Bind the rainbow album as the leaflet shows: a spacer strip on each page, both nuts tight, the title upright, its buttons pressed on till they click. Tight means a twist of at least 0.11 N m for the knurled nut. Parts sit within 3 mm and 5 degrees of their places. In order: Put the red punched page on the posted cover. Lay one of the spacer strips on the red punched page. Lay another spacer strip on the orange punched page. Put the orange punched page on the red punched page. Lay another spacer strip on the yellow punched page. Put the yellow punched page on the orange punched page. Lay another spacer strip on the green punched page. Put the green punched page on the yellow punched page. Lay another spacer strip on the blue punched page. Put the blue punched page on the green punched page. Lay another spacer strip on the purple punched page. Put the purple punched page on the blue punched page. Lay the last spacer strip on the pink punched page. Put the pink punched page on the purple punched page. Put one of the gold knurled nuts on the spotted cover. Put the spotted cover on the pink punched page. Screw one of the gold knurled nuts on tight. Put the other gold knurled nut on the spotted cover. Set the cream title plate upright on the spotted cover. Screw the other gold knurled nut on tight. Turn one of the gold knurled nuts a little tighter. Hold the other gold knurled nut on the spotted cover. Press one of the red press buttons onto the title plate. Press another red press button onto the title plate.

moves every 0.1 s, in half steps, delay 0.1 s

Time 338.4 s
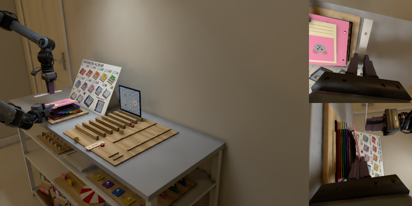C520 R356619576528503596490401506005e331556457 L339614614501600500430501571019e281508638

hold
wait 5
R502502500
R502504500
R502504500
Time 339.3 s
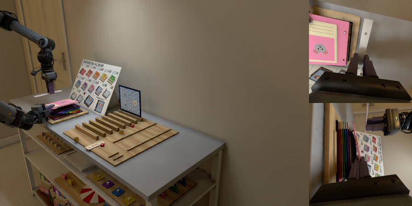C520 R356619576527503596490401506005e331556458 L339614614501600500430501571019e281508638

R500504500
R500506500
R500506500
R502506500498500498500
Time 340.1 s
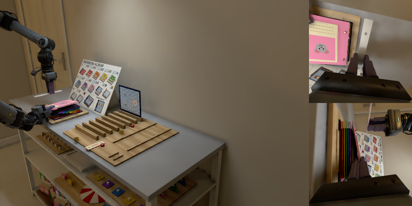C520 R356620576528504596488401508005e332557458 L339614614501600500430501571019e281508638

R500498500498500498500
hold
hold
hold
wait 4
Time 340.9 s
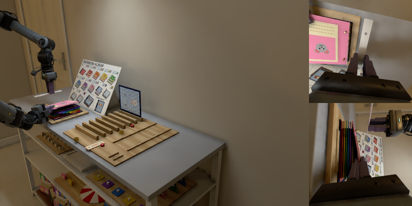C520 R356620576528505596487401509005e331557458 L339614614501600500430501571019e281508638

hold
L509504493498500498500
L519510486
L525514482
L526514480500498498500
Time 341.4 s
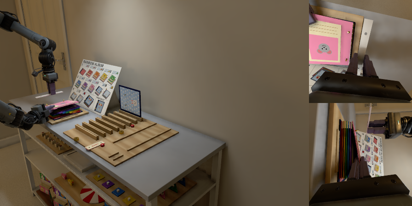C520 R356620576528505596487401509005e331557458 L342616612502600499430502571019e284510636

L528514479
L528516479498500498500
L528514479
L525514484
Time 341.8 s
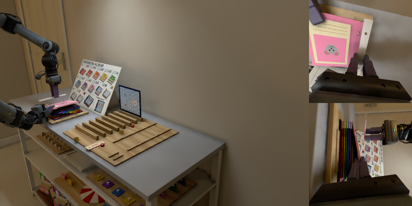C520 R356620576528505596487401509005e331557458 L348619608503600498430504571019e288512634

L517514488
L509512493
L504510498
L502508498e504498498
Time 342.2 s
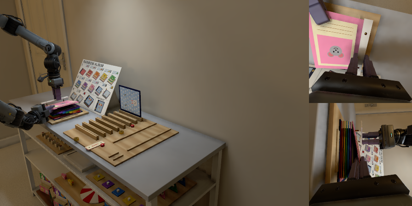C520 R356620576528505596487401509005e332557458 L351622605503600498430504571019e292515630

L500506498e504498500
L500504500
hold
hold
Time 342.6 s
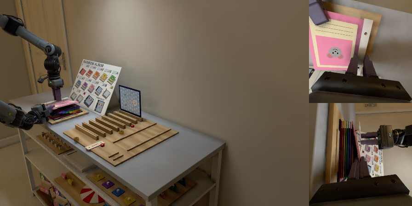C520 R356620576528505596487401509005e331557458 L351623605503600498430504571019e292515630

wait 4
L500502502500498500500
hold
L498504502
L498504502
L498506502
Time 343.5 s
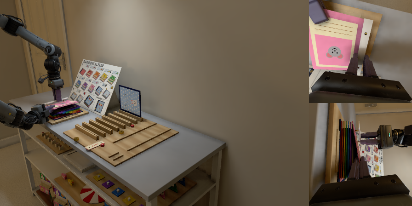C520 R356620576528505596487401509005e331557458 L351624606503600498429504570019e292515630

L500506500
L500506500
L500506500
L500506498
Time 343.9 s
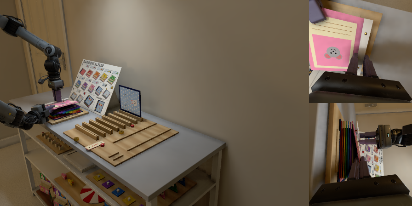C520 R356620576528505596487401509005e331557458 L351625606503600498429504570019e292516630

hold
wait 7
R502500500500500500514
R502500500500500500508
hold
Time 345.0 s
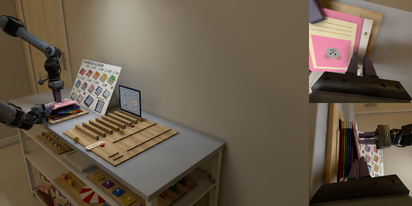C520 R356620576527505596487401509005e332557458 L351625606503600498429504570019e292516629

R500500500
hold
hold
hold
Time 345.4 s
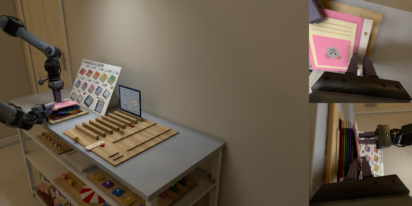C520 R356620576528505596487401509013e332557458 L351625606503600498429504570019e292516629

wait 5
R498500496
R493500493
R491502487
R489502487
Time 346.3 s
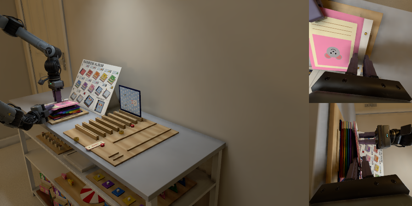C520 R355620575528505596487401509013e331556457 L351625606503600498429504570019e292516629

R489502487
R489502487
R489502485
R489502485
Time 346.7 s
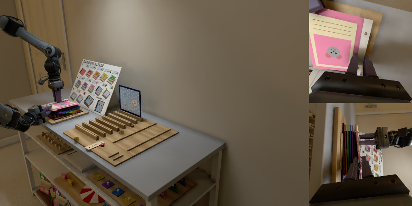C520 R353621572528505596487401509013e330555455 L351625606503600498429504570019e292516629

R489500485
R488498483500500500504
R486500481
R484502479 L500500500
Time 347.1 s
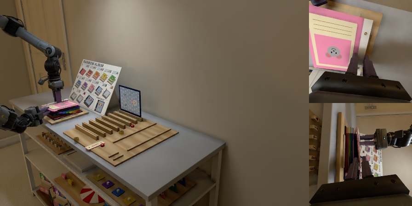C520 R350621568528505596487401509013e328554452 L351625606503600498429504570019e292516629

R489500485
R493500491500500500505
hold
R498500498500500500497
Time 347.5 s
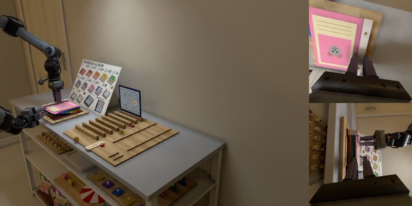C520 R348621565528505596487401509018e327554450 L351625606503600498429504570019e292516629

R500500500
hold
hold
hold
hold
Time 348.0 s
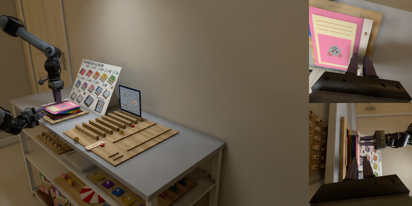C520 R348621565528505596487401509015e327554450 L351625606503600498429504570019e292516629

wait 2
L500502500
hold
L500504500
L500504500
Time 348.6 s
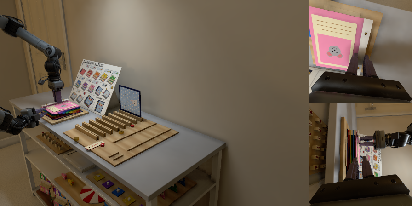C520 R348621565528505596487401509015e327554450 L351626606503600498429504570019e292516629

L500504500
hold
L500502500
hold
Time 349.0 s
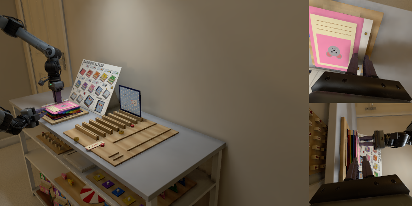C520 R348621565528505596487401509015e327554450 L351627606503600498429504570019e292516629

hold
hold
R504486496499496492500 L500500500500500500514
R507474491497492486504 L500500500500500500508
R513466489494488482500
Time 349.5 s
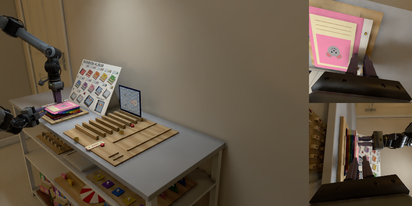C520 R349618564525505597482402510015e329553447 L351627606503600498429504570025e292517629

R515458489494486480500 L500498500
R517454487494486476500 L502488498
R517452485494484474500 L502478498500500498495
R519450484496484474500 L500470500
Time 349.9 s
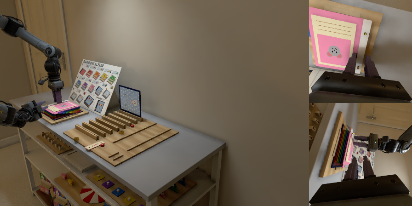C520 R352608561515507599463408512019e337549436 L351624605504600498429504570027e292515630

R519450486496484474500e559476457 L498466500
R521450486494484472500e563474458 L500464496500502502500
R529450487494484472505e559474463 L499464492500504502504
R531454489494482474500 L496468482500506500500
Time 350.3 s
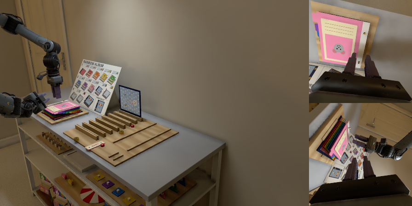C520 R356599558505509599446417510019e347545429 L351617605504600498430504571031e291513632

R534456493494482474500 L494472476500508500500
R540460497494484474500 L493476470500510502500
R548464502494484472503 L493478466500510502503
R552464504494484472500 L493478464500512502500e514488499
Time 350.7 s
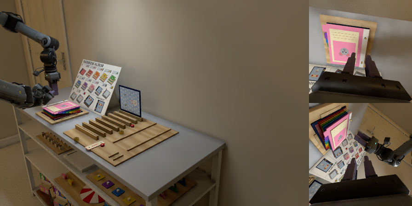C520 R365589557493515599427432505024e365538423 L349610598503600498435503576034e292510633

R555462505494484474500 L495478464502512502500
R553464506494482474500 L495480462502512500500
R553466506494482474500 L493480460500512500504
R555468505494484474500 L493480462500512502500
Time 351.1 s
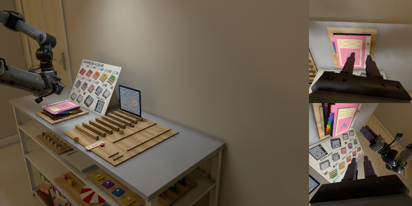C520 R377581558484522596415448498022e380532423 L348606590503600499443503582038e295509632

R557470505494484472500 L493482466500512502500
R557474505494482472500 L494486472500510502500
R557482509494482474500 L494490480502506500500
R560490515494484474504 L497492486500504500500e512490499
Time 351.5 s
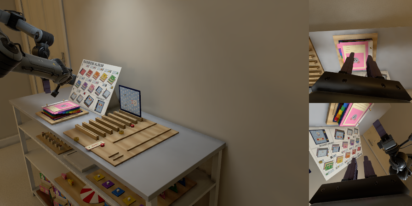C520 R390576559477531592406467488022e393525426 L347602584502600500449501586038e298508631

R562498517492484475500 L497494492500504502504e514484501
R562504519492484475500 Le510490499
R562508519494484474500 L502500498
R556512521494484474504
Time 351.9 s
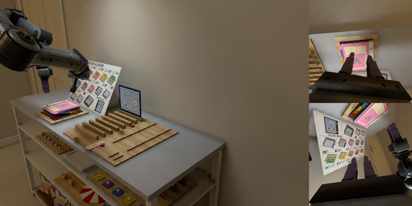C520 R404577563473540587404485477026e402524435 L347602583501600500450501587042e300506630

R554510521494486476497 L500500500500500500497
R546508518494488482500
R533506513497492486500
R521504510497494490507
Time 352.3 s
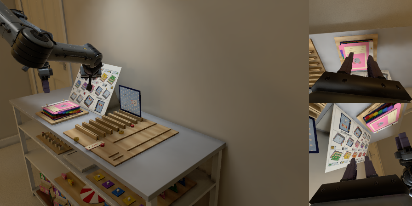C520 R414579567472547583405498469023e408524443 L347602583501600500450501587039e300506630

R512502505497496494500
R508502501
hold
hold
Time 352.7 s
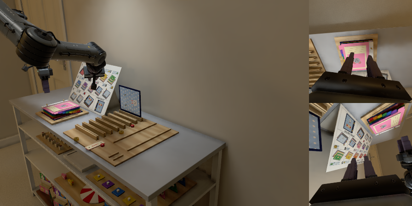C520 R416579567471549582406500467023e409523445 L347602583501600500450501587039e300506630

hold
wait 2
B500497500
B500489500
B499477500
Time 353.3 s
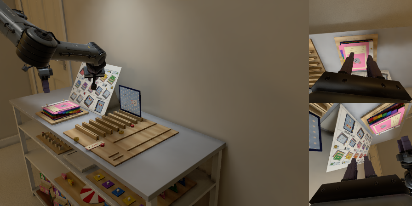C520 R417579566471549582406500467023e410523444 L348602582501600500450501587039e301506629

B499465500
B499454499
L502500498 B498446499
B498441499
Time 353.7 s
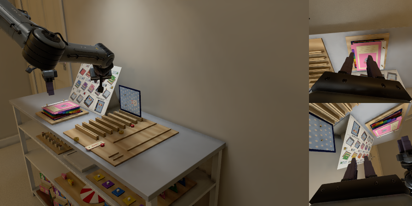C520 R431579552472549583405500467023e424523429 L362601567501600500451501587039e315506615

B498438500
B498438500
B498440499
B499444499
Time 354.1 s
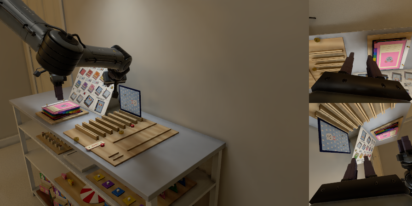C520 R451579531472549583405500467023e443523409 L381602547501600500451501587039e334506595

R498500502 B499450500
B499458500
B499468500
B499480500
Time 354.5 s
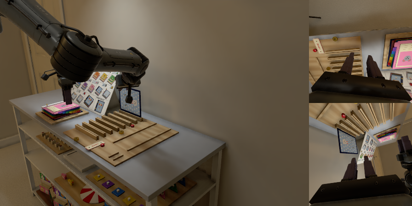C520 R463579518472549582405500467023e454523398 L394602534501600500451501587039e345506583

B499492500
B499494507
B498486521
B497473536
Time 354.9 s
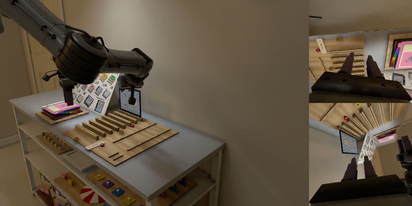C520 R465579518469549582406500465023e461523395 L395602531501600500448501586039e347506577

R506498496500500498500 B496462549
B495455560
B495451566
B495449567
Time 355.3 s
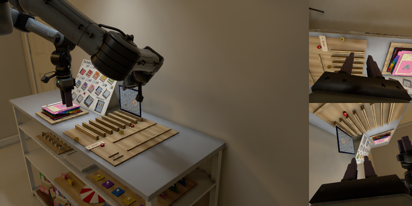C520 R466579523456549575414501449023e483523402 L395602524501600500434501575039e339506562

B495451565
B495456559
B496464550
B497473537
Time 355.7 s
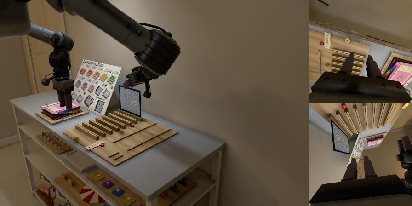C520 R466579530443549566425501434023e505523414 L396602517501600500421501562039e334506544

B498484522
B499495508
hold
hold
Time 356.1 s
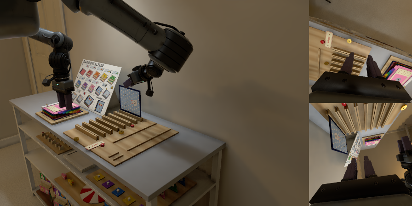C520 R465579531440549563428501431023e510523417 L396602516501600500419501558039e333506540

R500500500
hold
hold
R513512513 L511516489500502500500
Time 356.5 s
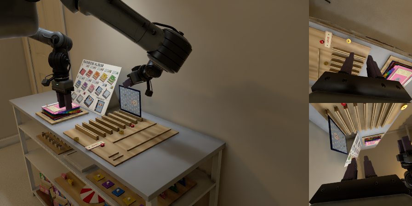C520 R465579531440549563428501431023e509523417 L396602516501600500419501559039e333506540

R528524528 L524534478500506500500
R541532537 L532548471500508500500
R544538542500498500500 L534554471500508498500
R544540546 L533558467500508498500
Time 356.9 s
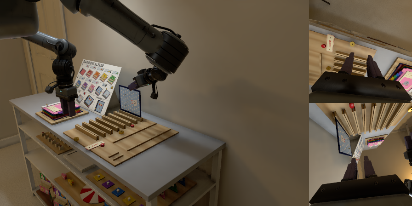C520 R474586539439549563428501430023e507526426 L402612510502600500422501563039e341513536

R540540545 L528560472500506500500
R533538539 L522556478500504500500e530526475
R525534536 L513550487e520520480
R517528531 L506542496502502498500e509518485
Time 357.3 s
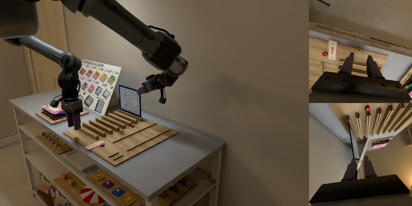C520 R481594548439548563428501430023e504526441 L407624506501600500424501565039e348519530

R510522523 L500534498
R505514516 L500524498
R505508508 L500514500
R500504502 L500506500
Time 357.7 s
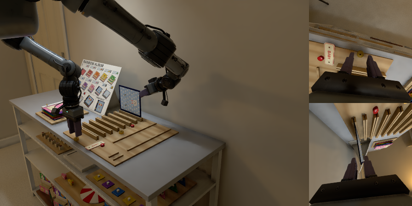C520 R483598552439549563428501430023e502526447 L407630505502600500425501566039e348522529

hold
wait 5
L500500502
hold
hold
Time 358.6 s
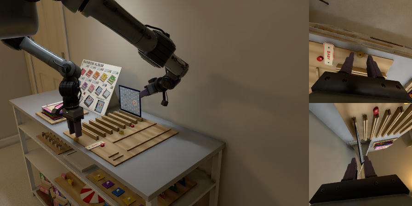C520 R483598552440549563428501430023e501526448 L407630506502600500425501566039e348522528

hold
R493508509 L500506500
R485514517500500500503 L500514500500500500503
R478518524 L500518500
R478520526500500500496 L502520500498500500497
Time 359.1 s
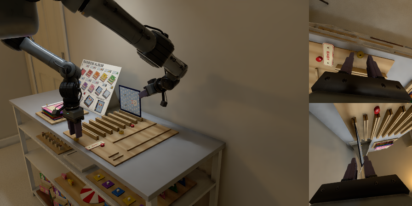C520 R480600554439549563428501430023e499527452 L407632506502600501425501566039e349523527

R478520524 L502518500
R478518524 L502516500500500500496
R483514517 L502512500
R491508511 L502508500
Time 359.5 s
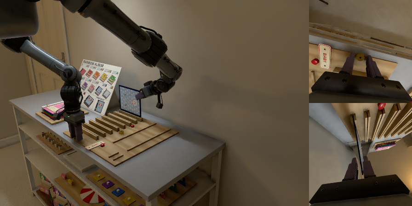C520 R475604560439549563428501430019e494527459 L408636506502600500425501566036e350525526

R496504504
hold
hold
hold
